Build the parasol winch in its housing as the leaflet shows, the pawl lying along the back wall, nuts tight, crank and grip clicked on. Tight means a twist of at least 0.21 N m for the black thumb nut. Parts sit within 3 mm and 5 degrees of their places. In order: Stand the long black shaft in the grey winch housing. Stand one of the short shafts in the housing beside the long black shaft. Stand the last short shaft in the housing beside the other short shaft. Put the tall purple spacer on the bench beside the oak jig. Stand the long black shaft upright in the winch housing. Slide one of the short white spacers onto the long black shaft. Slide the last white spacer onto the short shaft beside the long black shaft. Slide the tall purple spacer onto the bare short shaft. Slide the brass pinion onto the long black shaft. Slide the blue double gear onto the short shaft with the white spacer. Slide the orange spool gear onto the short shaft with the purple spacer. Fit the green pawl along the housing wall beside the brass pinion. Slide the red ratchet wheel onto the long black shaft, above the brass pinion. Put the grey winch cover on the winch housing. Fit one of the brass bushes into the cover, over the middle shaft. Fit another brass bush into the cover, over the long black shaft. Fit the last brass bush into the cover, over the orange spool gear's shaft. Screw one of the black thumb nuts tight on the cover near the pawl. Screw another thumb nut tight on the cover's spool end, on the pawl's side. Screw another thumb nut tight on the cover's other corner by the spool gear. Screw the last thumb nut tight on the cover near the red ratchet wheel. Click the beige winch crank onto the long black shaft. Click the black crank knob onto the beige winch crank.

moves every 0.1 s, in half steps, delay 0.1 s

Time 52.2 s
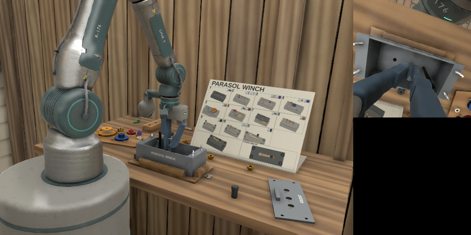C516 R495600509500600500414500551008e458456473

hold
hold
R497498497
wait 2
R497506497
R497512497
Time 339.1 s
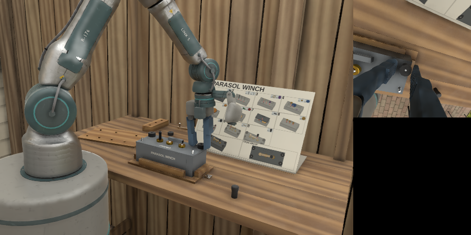C516 R527595500507600496589492455036e461462475

R500498516499392498500
R495498517500390497500
R493496516502390499500
R491496515500390500500
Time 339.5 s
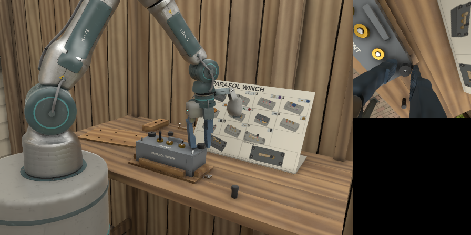C516 R527595503508600503594491534036e461462474

R489498512500390500500
R485498510500390500500
R482498507500390500500
R481498505500390500500
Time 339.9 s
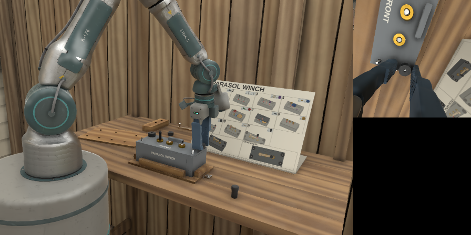C516 R525595506503600507539492592036e461462474

R482498499500390500500
R482498497500392500500
R482496494500392500500
R484496493500390500500
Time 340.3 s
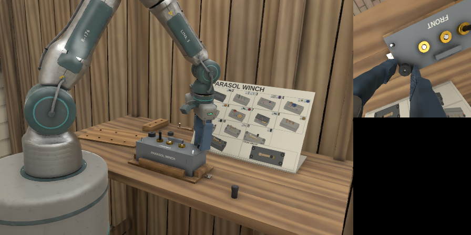C516 R521595506497600508459492591036e462462474

R486498488500390500500
R489498486500394500500
R494498487498410501500
R500498490498434501478
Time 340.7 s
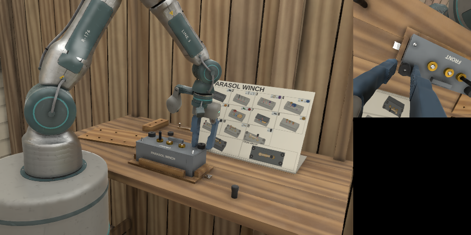C516 R519595503492600503406491534036e462463474

R501498494500464500500
hold
hold
R496496498500504500500
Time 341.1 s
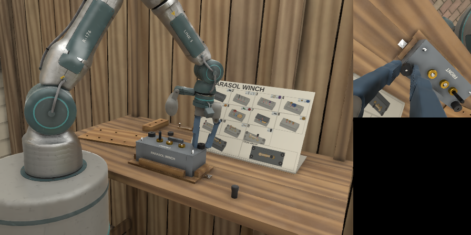C516 R520595502491600502401491511026e463463474

R497498503499524498500
R499498506499550498500
R502498509500576500500
R503498510500596500500
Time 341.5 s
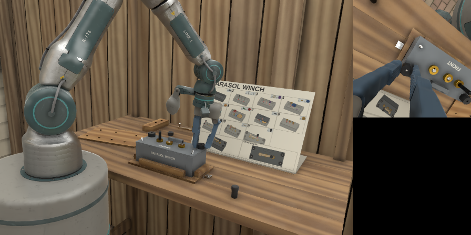C516 R520595503492600503407491536025e463463474

R506498511500604500500
R506498508500604500500
R508496507502604499500
R509496505502604499500
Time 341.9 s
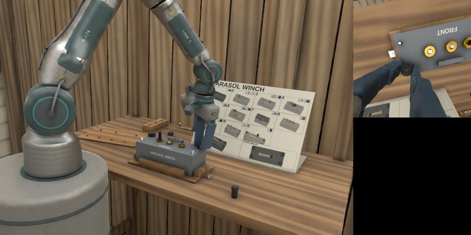C516 R522595505496600507458492591025e463463474

R510496502502604499500
R510496500502604499500
R509496498502604499500
R507496497502604499500
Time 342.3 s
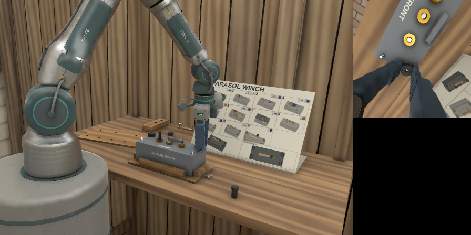C516 R524595505503600508535492593025e462462474

R508496494502604499500
R505496493502600499500
R502496493502584499500
R501496494502568499500
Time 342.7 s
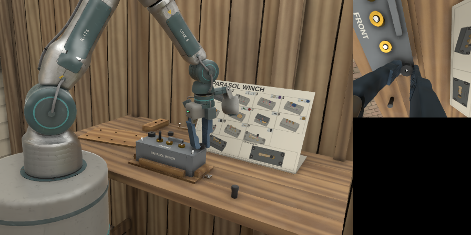C516 R526595503507600504589492545025e461462474

R501496494502560499500
R499496496502556499500
R499496496500550500500
R497496497500540500500
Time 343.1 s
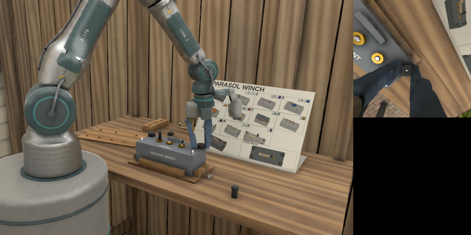C516 R526595502508600501600492504026e461462474

R499496498500524500500
hold
hold
R498496501502502499510
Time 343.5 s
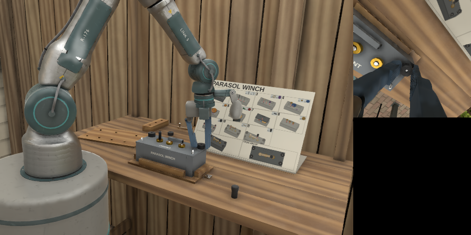C516 R526595501508600499599492490026e461462474

R500496500502502499508
hold
R500496500499502498500
hold
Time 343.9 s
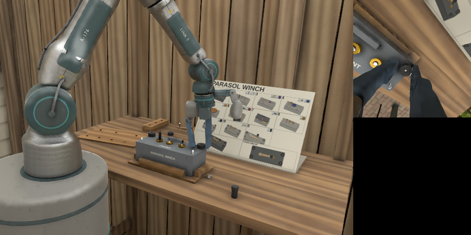C516 R527595501508600500599492490034e461462474

hold
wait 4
R497500500
hold
hold
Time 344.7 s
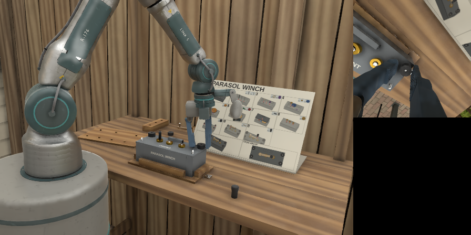C516 R527595501509600499599491489034e461462474

hold
R497480500
R495462504500496500503
R489454522500482500503
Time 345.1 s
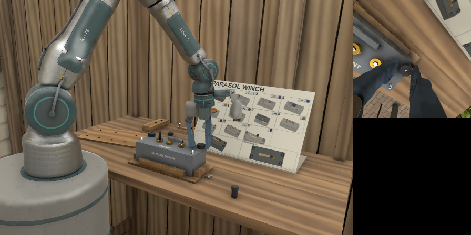C516 R527594501509600499599491489034e460462474

R481460546501464502500
R473482575500442503500
R466506594500426503500
R462520603500418503500
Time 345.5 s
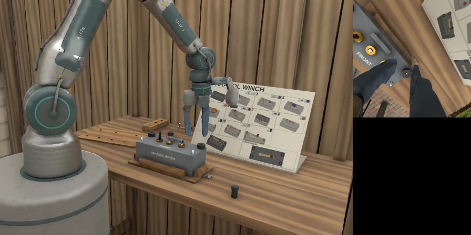C516 R523587511508600501598492516037e455460476

R460520604500418503500
R460520604500418503500
R460520604501418502500
R462520603501416502500
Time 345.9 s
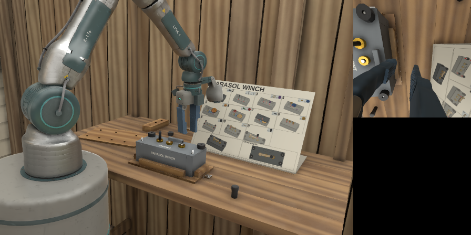C516 R516592533504600503572495570037e457464486

R461520601498416501500
R462522603498418501500
R462522603500418500500
R463520601500418500500
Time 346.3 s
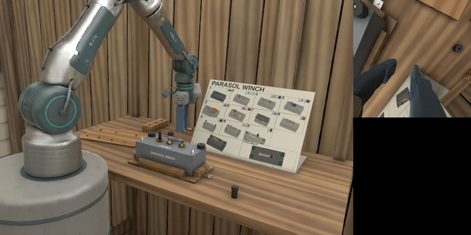C516 R508596555501600503517497598037e458470500

R462520600500418500500
R463520601500418500500
R464520598500418500500
R467518590499426498500
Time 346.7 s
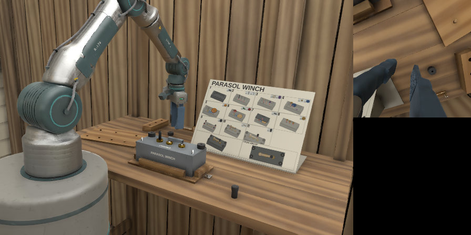C516 R500601578499600501456499590037e457479513

R470514578499436498500
R478510556502454499500
R488506533503472500500
R497500513503488500500
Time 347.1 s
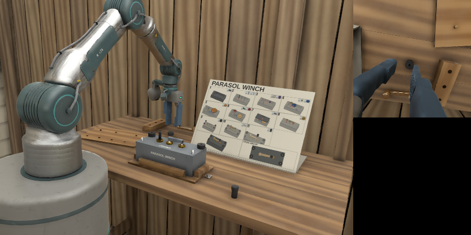C516 R493605595500600499420501560037e455488524

hold
hold
hold
R500498497500500500500
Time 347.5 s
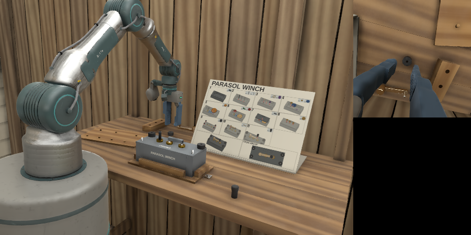C516 R493606597500600500417500555037e455489525

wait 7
R502496496
hold
hold
hold
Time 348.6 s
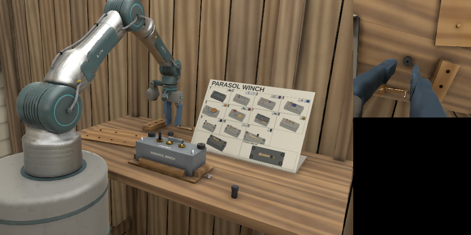C516 R493606597500600500416500555037e455489525

R498500494500490500500
R498502491500478500500
R497504490500470500500
R497506490500464500500
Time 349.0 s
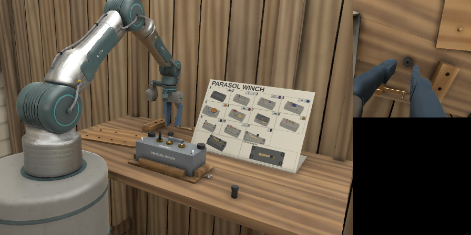C516 R493606596500600500412500548037e455489525

R496508488500462500500
R496508488500462500500
R497508490500462500500
R498510488500464500500
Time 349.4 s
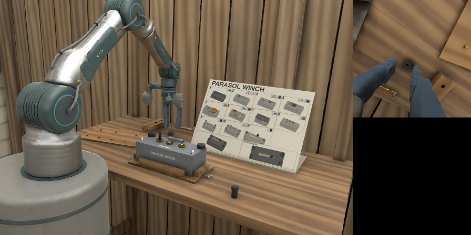C516 R492608594500600500403500522037e455489525

R498518488500468500500
R497526490500474500500
R498528494500484500500
R500524497
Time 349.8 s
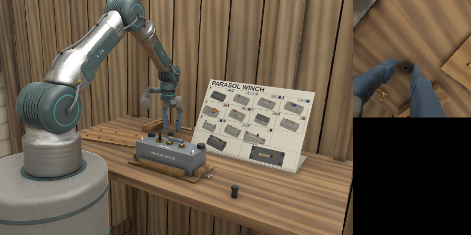C516 R492613592500600500400500498037e456490525

R500514497
hold
hold
R499496498502502499483
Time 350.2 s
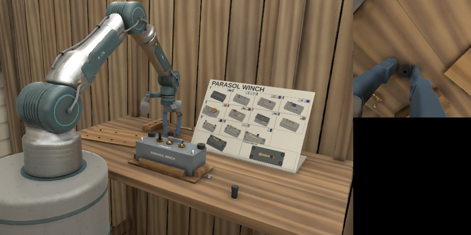C516 R492616592500600500400500495037e456492527

hold
R499498498500500500500
R500498497
hold
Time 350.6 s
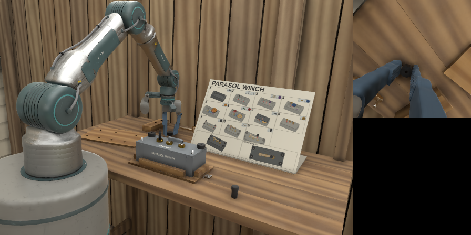C516 R492616592500600500400500496026e456491527

hold
R499484496500500500493
R500468490500496500500
R503460469500486500500
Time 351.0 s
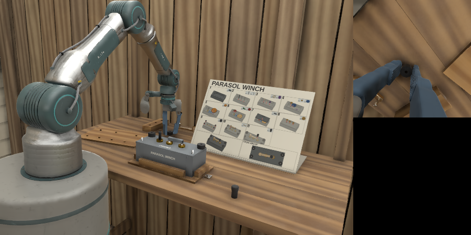C516 R492615592500600500400500496026e456491526

R508458443500476500500
R510456420500466500500
R512454406500460500500
R514454402498458501500
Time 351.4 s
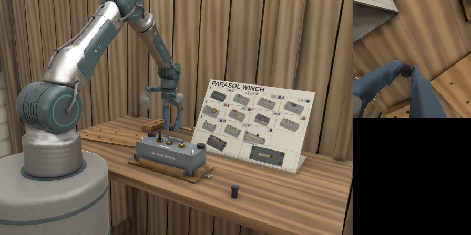C516 R493606579500600501403500475026e455481518

R512454400497456500500
R512456400497456500500
R514460399497456500500
R517466397497458500500
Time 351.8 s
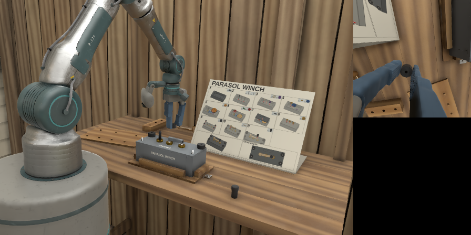C516 R496597558500600501416500445026e453469503

R517472397497458500500
R517476394499458498500
R517480394499458498500
R520486394497458500500
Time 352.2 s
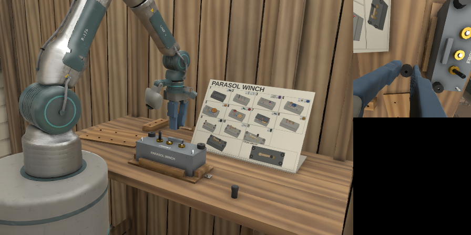C516 R500591536500600501438501422026e450462488

R520490394497458500500
R522494393497460500500
R522496393496460498500
R520496394496460498500
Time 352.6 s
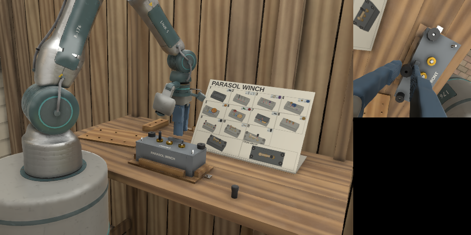C516 R504590513499600501465501406026e449458476

R521496396499462498500
R518498404499466498500
R514498419497470500500
R509496444496478498500
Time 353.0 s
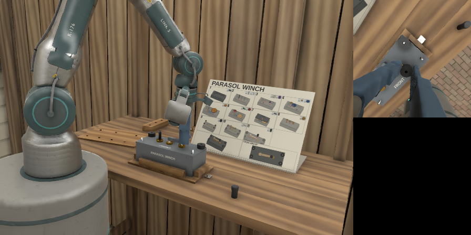C516 R508589492499600502492501400026e448456468

R506496467497486500500
R503498485
hold
R499498498499500498500
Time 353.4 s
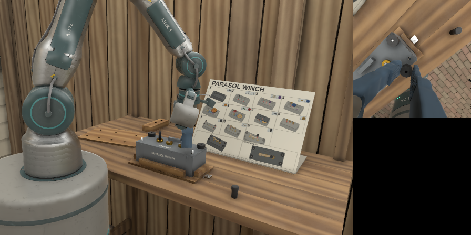C516 R510589486499600500501500400026e448455465

hold
hold
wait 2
R497498503
R495498504
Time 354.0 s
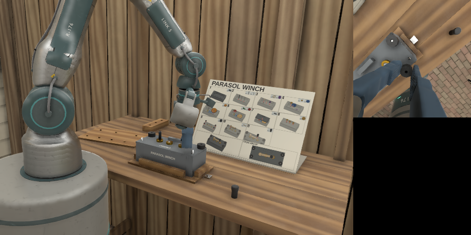C516 R510589486500600500501500400026e448455465

hold
hold
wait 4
R509500498
R522504498
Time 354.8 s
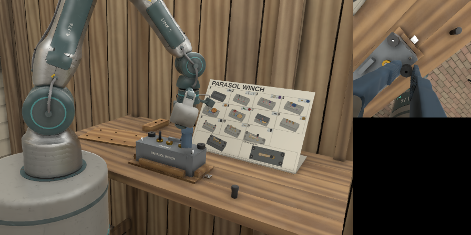C516 R510589486500600500501500400026e448455465

R526508497
R522512498
R512514498
R503514500
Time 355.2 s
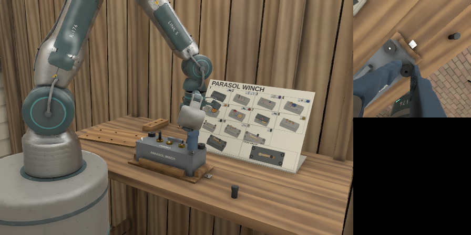C516 R515591486499600500501500400026e453457466

R497512500
R497512500
hold
hold
